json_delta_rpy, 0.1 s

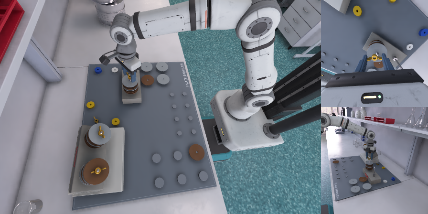R 648 -129 186, 1 -1 -100, 60 -80 1, 43. Base. Camera 618 296 710, -15 -44 -89, -99 13 10

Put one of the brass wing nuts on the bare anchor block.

{"arm": {"position": {"x": 0.3, "y": -2.4, "z": -1.1}, "grip": 0.29}}
